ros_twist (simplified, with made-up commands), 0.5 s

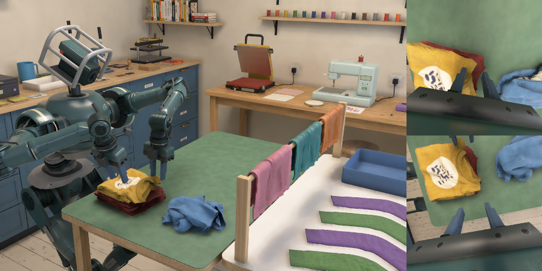R 433 -197 945, 0 31 -95, 100 -1 0, 47. L 441 -2 881, -7 -1 -100, 100 -4 -7, 36. Base. Camera 1351 -1102 1534, -51 79 -33, 84 54 0

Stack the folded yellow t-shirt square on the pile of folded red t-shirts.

right_twist: {linear: {x: 0.000, y: 0.000, z: 0.000}, angular: {x: 0.00, y: 0.00, z: 0.00}}
right_gripper: {position: 0.047}
left_twist: {linear: {x: -0.013, y: -0.003, z: -0.076}, angular: {x: 0.01, y: -0.01, z: 0.04}}
left_gripper: {position: 0.036}
cmd_vel: {linear: {x: 0.000, y: 0.000}, angular: {z: 0.000}}
